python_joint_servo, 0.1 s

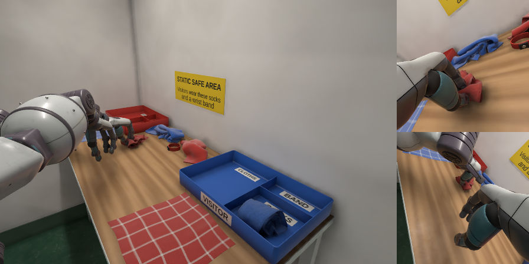R joints 41 46 -60 121 40 -60 20, 511 -54 98, 0 1 -100, 70 71 1, 42, tips 21 26 153, 30 89 155, 6 89 155. L joints 23 23 -37 102 -19 -77 65, 673 165 31, 25 12 -96, -87 -41 -28, 5, tips 22 -44 153, 30 -69 156, 6 -71 154. Torso joints 569. Base. Camera 382 -884 477, 54 76 -36, 82 -57 1
right.servo_j([0.715, 0.799, -1.047, 2.110, 0.700, -1.051, 0.353])
right.gripper.move(0.042)
right.move_thumb(0.021, 0.026, 0.153)
right.move_index(0.030, 0.089, 0.155)
right.move_middle(0.006, 0.089, 0.155)
left.servo_j([0.401, 0.397, -0.643, 1.784, -0.340, -1.344, 1.140])
left.gripper.move(0.005)
left.move_thumb(0.022, -0.044, 0.153)
left.move_index(0.030, -0.069, 0.156)
left.move_middle(0.006, -0.071, 0.154)
torso.move(0.569)
base.move(0.000, 0.000, 0.000)

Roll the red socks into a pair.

right.servo_j([0.721, 0.799, -1.045, 2.112, 0.705, -1.056, 0.354])
right.move_index(0.030, 0.090, 0.155)
right.move_middle(0.006, 0.089, 0.154)
left.servo_j([0.406, 0.397, -0.639, 1.788, -0.325, -1.355, 1.129])
left.gripper.move(0.000)
left.move_thumb(0.025, -0.076, 0.140)
left.move_index(0.029, -0.044, 0.145)
left.move_middle(0.007, -0.062, 0.149)
